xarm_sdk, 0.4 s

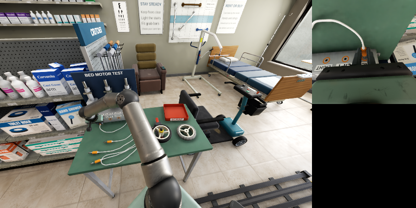R 719 4 48, 33 -23 -91, 58 82 0, 14. Base. Camera -7 89 705, 55 -55 -62, -71 -71 0
arm.set_servo_cartesian([719.4, 3.9, 48.4, -179.9, 23.9, 144.9])
arm.set_gripper_position(107)
base.move(0.0, 0.0, 0.0)

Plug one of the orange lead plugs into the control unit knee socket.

arm.set_servo_cartesian([733.1, -8.8, 48.3, -179.8, 24.5, 144.9])
arm.set_gripper_position(0)
base.move(-0.1, -0.1, 0.0)
